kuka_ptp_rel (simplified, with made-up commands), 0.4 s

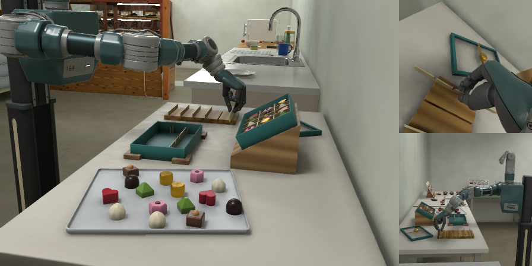R joints 85 -19 -92 68 -130 77 -103, 510 326 43, 0 1 -100, 97 26 0, 0, tips 15 38 125, 24 52 126, 7 54 125, -9 40 63, -21 39 57. Torso joints 642. Base. Camera 992 -927 352, -42 86 -29, 90 44 3

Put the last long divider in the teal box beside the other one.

PTP_REL {A1 2.56, A2 4.94, A3 1.74, A4 7.93, A5 1.71, A6 3.17, A7 1.22}
GRIP(0.5)
SET_ring({ring_x -0.5, ring_y 0.4, ring_z -1.0})
